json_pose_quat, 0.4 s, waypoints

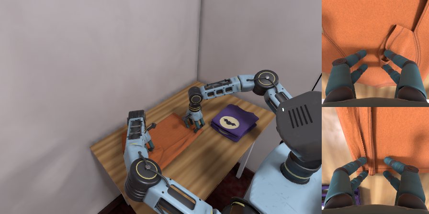R 517 -106 25, 0 0 -100, 100 5 0, 36, tips 19 -26 131, 19 26 131, -19 27 131, -19 -26 131. L 584 190 23, 0 0 -100, -100 -5 0, 37, tips 19 26 131, 19 -26 131, -19 -26 131, -19 26 131. Base. Camera 66 417 737, 64 -44 -63, -62 -78 -9
{"right": {"position": [0.517, -0.106, 0.025], "rotation": [0.002, -0.689, -0.725, 0.001], "gripper": 0.036, "thumb": [0.019, -0.026, 0.131], "index": [0.019, 0.026, 0.131], "middle": [-0.019, 0.027, 0.131], "ring": [-0.019, -0.026, 0.131]}, "left": {"position": [0.584, 0.190, 0.023], "rotation": [0.001, 0.726, -0.688, 0.002], "gripper": 0.037, "thumb": [0.019, 0.026, 0.131], "index": [0.019, -0.026, 0.131], "middle": [-0.019, -0.026, 0.131], "ring": [-0.019, 0.026, 0.131]}, "base": [0.000, 0.000, 0.000]}

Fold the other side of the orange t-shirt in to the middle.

{"right": {"position": [0.545, -0.105, 0.025], "rotation": [0.002, -0.688, -0.725, 0.000], "middle": [-0.019, 0.026, 0.131]}, "left": {"position": [0.621, 0.191, 0.024], "rotation": [0.000, 0.726, -0.688, 0.002], "gripper": 0.036, "thumb": [0.019, 0.027, 0.131]}}
